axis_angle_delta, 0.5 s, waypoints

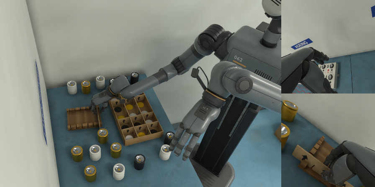R 450 -577 53, 8 -7 -99, 79 -60 10, 11, tips 17 33 123, 25 61 124, 6 61 125, -13 40 67. L 619 -20 535, 0 0 -100, -100 0 0, 96, tips 17 13 122, 29 -106 123, 6 -107 125, -18 -107 121. Base. Camera 1102 118 1186, -58 -39 -71, -63 77 9

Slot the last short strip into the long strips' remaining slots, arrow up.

right position: 0.0 0.0 0.0; rotation: -0.16 -0.10 -0.98 0.5; gripper: 0.1; thumb: 0.0 0.6 0.0; index: 0.0 -0.5 0.0; middle: 0.0 -0.8 0.0; ring: 0.0 0.0 -0.1
left position: 0.0 0.0 0.0
base: 0.0 0.0 -0.1
